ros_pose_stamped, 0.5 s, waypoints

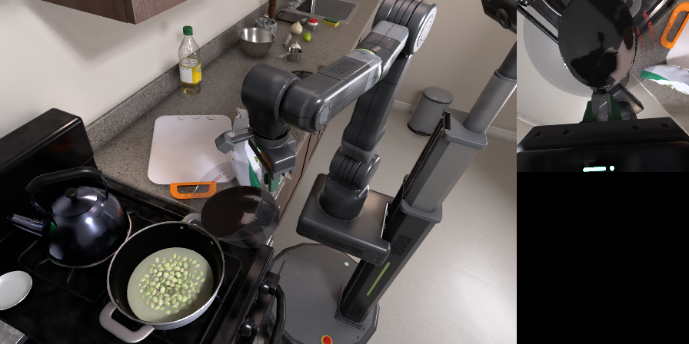R 218 351 1197, -7 -12 -99, 75 -66 3, 12. Camera 89 822 1685, 23 -69 -69, -92 -39 8
pose: {position: {x: 0.2178, y: 0.3513, z: 1.1969}, orientation: {x: 0.908, y: 0.412, z: -0.058, w: 0.040}}
gripper: {position: 0.0119}

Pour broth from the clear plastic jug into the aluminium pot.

pose: {position: {x: 0.2114, y: 0.3559, z: 1.1875}, orientation: {x: 0.904, y: 0.423, z: -0.050, w: 0.036}}
gripper: {position: 0.0000}
